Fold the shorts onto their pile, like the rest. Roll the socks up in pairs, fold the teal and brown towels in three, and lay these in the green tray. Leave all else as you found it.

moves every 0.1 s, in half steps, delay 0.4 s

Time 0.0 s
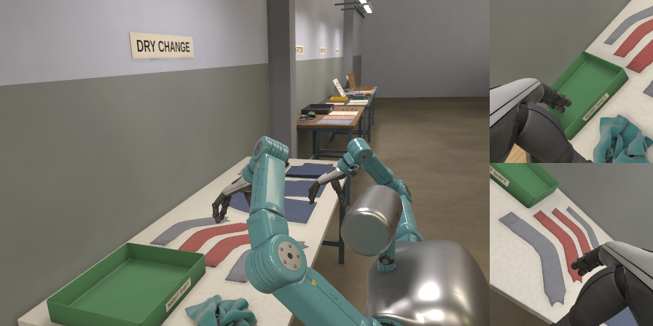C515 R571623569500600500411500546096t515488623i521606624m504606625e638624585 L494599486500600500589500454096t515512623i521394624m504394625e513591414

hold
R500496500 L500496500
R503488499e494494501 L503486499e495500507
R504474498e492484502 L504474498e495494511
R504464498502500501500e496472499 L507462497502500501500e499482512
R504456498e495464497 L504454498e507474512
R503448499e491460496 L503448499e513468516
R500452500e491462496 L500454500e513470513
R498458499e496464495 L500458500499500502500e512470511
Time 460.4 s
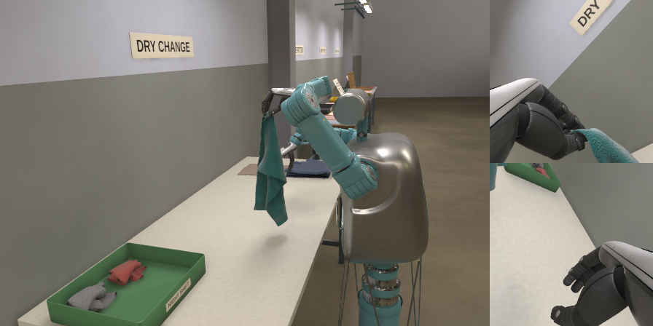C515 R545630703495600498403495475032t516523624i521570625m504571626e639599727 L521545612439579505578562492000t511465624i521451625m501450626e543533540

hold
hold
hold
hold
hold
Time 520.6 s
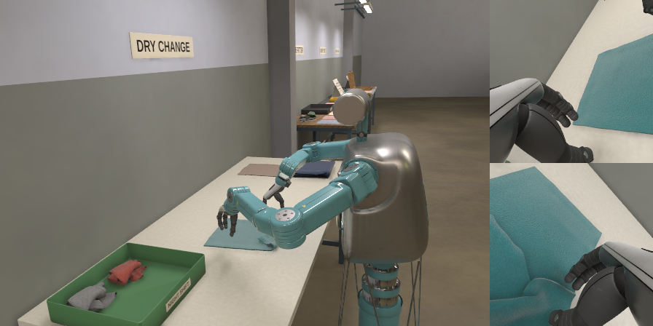C515 R529664649519598494406520528043t515518624i521575625m504575625e582610708 L479653588493599512551514415042t515482624i521425626m504425626e527612499

R492486502501500503500 L492502512500494500500
R485472504502500504500 L483506522498486499500
R479464505501500506500 L478508529498478499500
R474464506503500507500 L477510530498476499500
R469466510503500507500 L476510532497474498500
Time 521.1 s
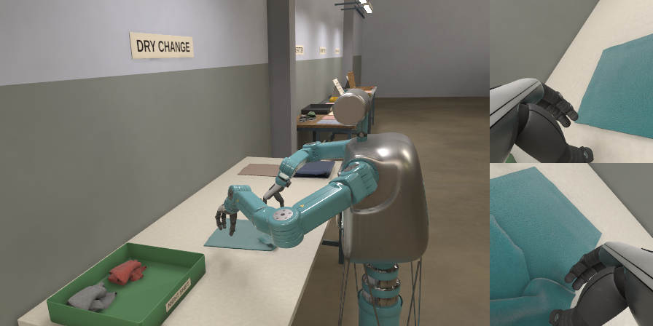C515 R529664649519598494406520528042t515518624i521575625m504575625e582610708 L478654590493599510557512419042t515482624i521425626m504425626e526613500

R463470511503500507500 L475510534497472498500
R459480513502500508500 L477510533497472498500
R454490514503500509500 L479512531498474499500
R442500518502498508500e490494490 L480512530498478499500
R432506521502498508500e485496487 L480512530498482499500
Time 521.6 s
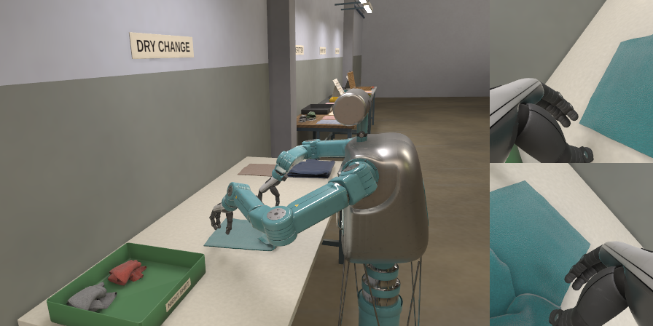C515 R523655650514599496405515528042t515518624i521575625m504575625e580606707 L472656597494600507571509430042t515482624i521425626m504425626e522616510

R424512526502500508500e481502482 L482510529498482499500e489500544
R419518527502500508500 L484512528498482499500
R417520526502498508500 L485512526499482497500
R420524525502498508500 L485514521499484497500
R427526525503500509500 L486516520498484499500
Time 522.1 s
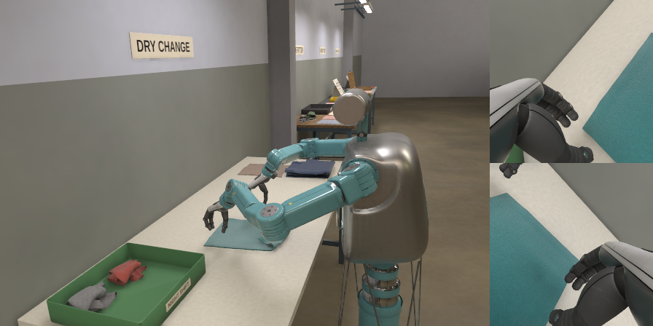C515 R509653655508600498404508528042t515518624i521575625m504575625e577604705 L466659605495600503585506448042t515482624i521425626m504425626e518618523

R436530522503500509500 L487518515500484500500
R450532517 L490520510500486500500
R462534513501500506500 L492524504498490499500
R472542510 L495532504
R477550509e491516477 L493540503
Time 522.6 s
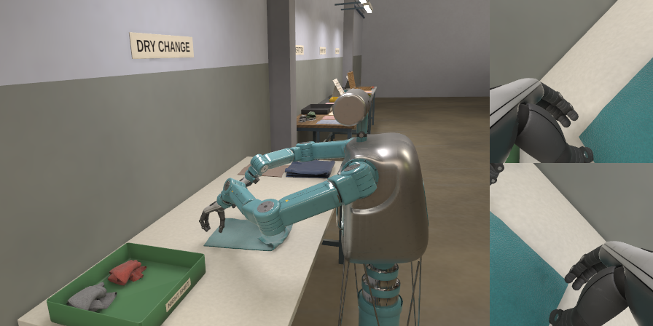C515 R487659662501600500404501527042t515518624i521575625m504575625e571607697 L462663611497600502592504462042t515482624i521425626m504425626e517619534

R484552506 L496542502
R488546504 L497536501
R493528503 L498522499
R497510501 L500508500
hold
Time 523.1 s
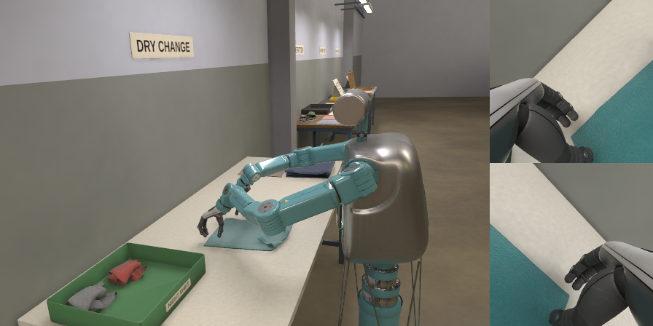C515 R477669666498600501404498527042t515518624i521575625m504575625e568612690 L460670613498600501595502469042t515482624i521425626m504425626e518622539

hold
L500502500
R500504500
R500506500 L500504500
R500506500
R500506500 L499504502
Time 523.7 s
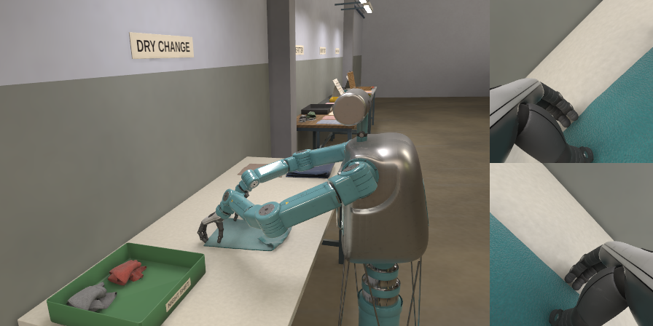C515 R476675666498600501404498527042t515518624i521575625m504575625e567615687 L460675613497600501595503469042t515482624i521425626m504425626e519624540

R500508500 L499504502
R500510500 L500504500
L500504500t501499500
Lm501500499
hold
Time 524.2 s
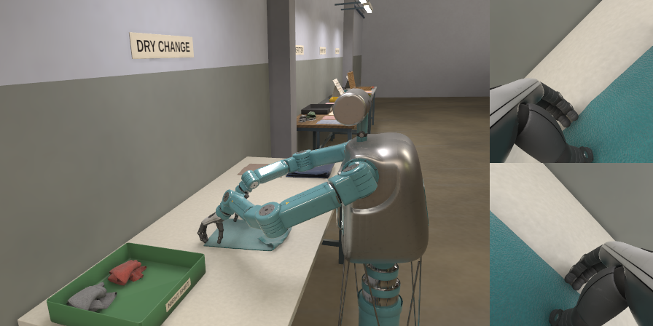C515 R476676666498600501404497527042t515518624i521575625m504575625e567615687 L460676613497600501595503469042t515482624i521425626m504425626e519624540

L500504500
Li501499500
Rt500500501m500501501
Rt500504500i500496500m500496500 Lt501495500i500506500m500504501
R502508501m500495500 L500506500i500506500
Rt500505500i500496500m500495500 Li500506500m500504500
Rt500505500i500496500m500495500 Lt500496500i500506500m500505500
Ri500496500m500495500 Lt500496500i500506500m500505500
Rt500505500i500496500m500495500 Lt500496500i500506500m500505500
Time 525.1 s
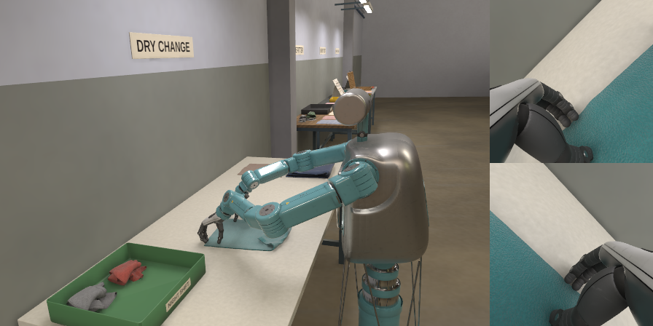C515 R476676666498600500404498527039t515519624i521573625m504573625e567615687 L460676613497600501595503469038t515480624i521427626m505426625e519624540

Rt500505500i500496500m500495500 Lt500495500i500506500m499505500
Rt500505500i500496500m500495500 Lt500495500i500506500m499505500
R499508502t501505500i500496500m500495500 Lt500495500i500507500m500505500
Rt501506500i500496500m500495500 Lt500494500i500507500m500505500
Rt500506500i500495500m500495500 Lt500494500i500507499m500505500
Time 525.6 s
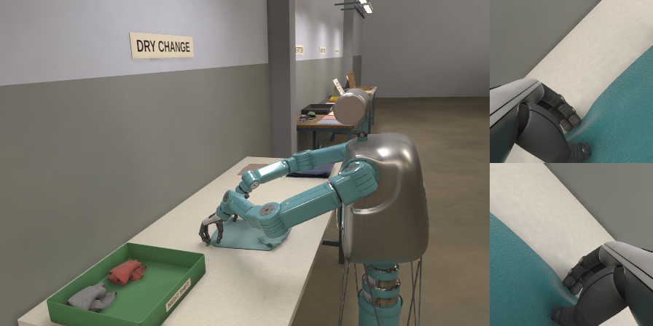C515 R476676666498600500404498527028t515523625i521568625m504566625e567615687 L460676613497600501595503469026t515476625i521436626m505434625e519624540

Rt500506500i500495500m500495500 Lt500494500i500508499m500505500
Rt500506500i500495500m500495500 Lt500494500i500507499m500505500
Rt500506500i500495500m500495500 Lt500493499i500506499m500505500
Rt500507499i500495500m500495500 Lt500494499i500505498m500506499
Rt501508499i500495500m500494500 Lt500497499m500506499
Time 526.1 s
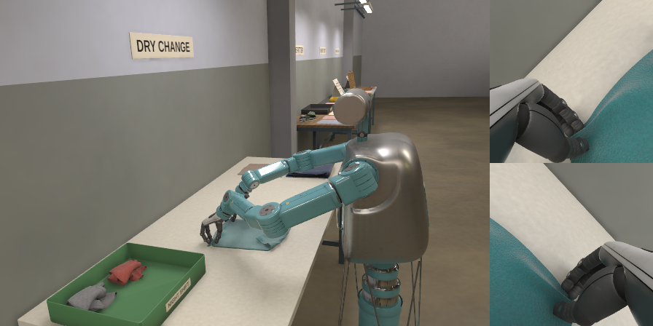C515 R476676666498600500404497527016t515529625i521562625m504559625e567615687 L460676613497600501595503469012t515470625i521445626m504441625e519624540

Rt501503499i500494499m500494499 Lm500507499
Ri500493499m500498499 Li499504499m500505500
R502508501i500494499 Lt500495499i499500500m500501499
Ri500494499 Lt501483495i499507497m501504497
Rt501510497m500496498 Lt503473491i498513494m501507496
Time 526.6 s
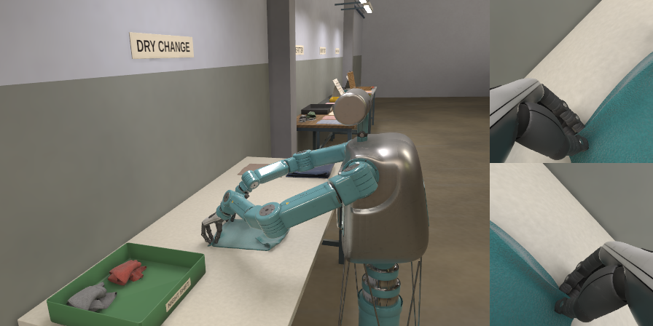C515 R476676666497600501404497527006t515533625i521555626m504553627e567615687 L460676613497600501595503469004t515468625i522450625m504448626e519624540

R500510500t502521493i499489495m501492496 Lt504467486i498519491m501510495
Rt503531488i498484492m501489495
Rt503532486i498483490m501488494
Ri498483491 Lt504468486
R502510501t503531487 L498508499
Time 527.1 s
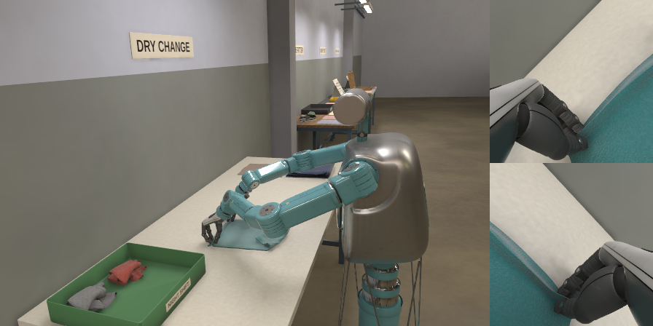C515 R476676666497600501404497527004t515532625i521550626m504552626e567615687 L460676613497600501595503469002t514466625i520450625m504449625e519624540

hold
Ri499482491 Lm500510495
hold
L501508498i499519491
R502510501 Lt504467486m502510495
hold
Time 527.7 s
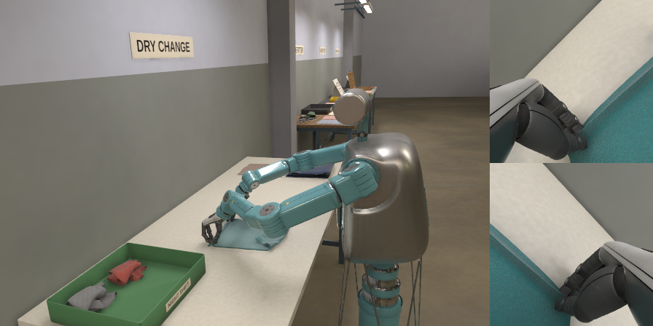C515 R476676666497600501404497527001t516535625i520551625m505551626e567615687 L460676613497600501595503469001t514466625i520450625m505449625e519624540

hold
R504510501 Lt504467486
L501508498
hold
hold
L501508498
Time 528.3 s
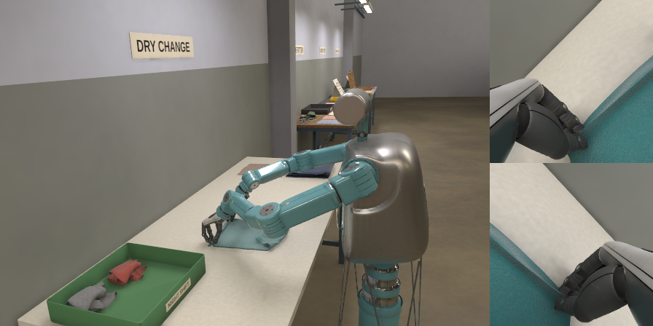C515 R476676666497600501404497527001t516535625i521551625m505551626e567615687 L460676613497600501595503469001t515466625i521451625m504449625e519625540

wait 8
R506490499500502500500 L504490498502500501500
R508470498502506501500 L504470498501502503500
R508450498502508504500 L504450498502504504500
R508440496502508504500 L506440499502506504500
R511436495502506504500 L507436497501504506500
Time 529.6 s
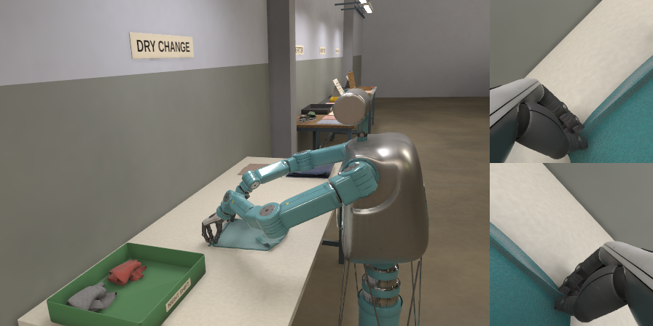C515 R476676666497600501404497527001t516535625i521551625m505551626e567615687 L460676613497600501595503469001t515466625i521450625m504449626e519625540

R512432493502504504500 L507434497501502506500
R516428494501502506500e506464523 L508428496501502506500
R519424494501500506500 L511426495501500506500
R519422494503500507500 L511422495503500507500e490466486
R517420492503500507500 L511420495503500507500m500511494e491462489
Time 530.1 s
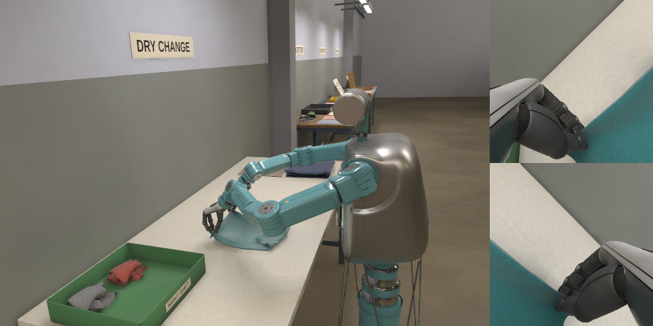C515 R478664665494600503406493532001t516535625i521551625m506551626e569611692 L462664612493600503594507466001t515466625i521450625m504449626e518621535

R516418494503500507500 L508416496503500507500
R512414493503500507500 L508414498503500507500i498520490
R507412497504500508500 L504412498504500508500
R501410498503500509500e502456504 L500410500503500509500t504467486
R498410499502500511500e502454501 L497410501504500512500
